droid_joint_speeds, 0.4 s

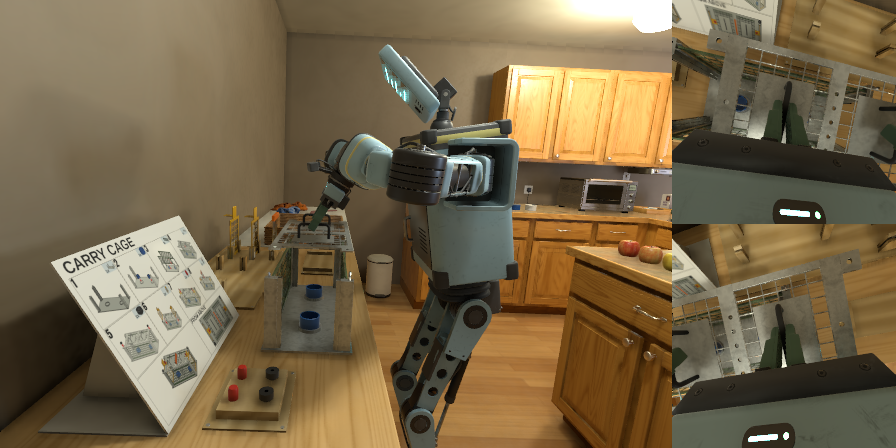R joints 101 5 -86 108 -115 99 100, 410 53 1094, 47 0 -88, -1 -100 -1, 7. L joints 98 57 -82 136 -115 89 77, 412 223 1095, 49 0 -87, -1 -100 -1, 7. Torso joints 507. Base. Camera 374 1173 1270, -2 -98 -17, -100 1 5

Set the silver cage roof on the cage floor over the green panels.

[0.02, -0.58, -0.02, -0.66, -0.03, -0.06, -0.07, 1.00, -0.12, 0.62, 0.13, -0.04, 0.09, -0.28, -0.60, 1.00, -0.002, 0.000, 0.000, 0.000]
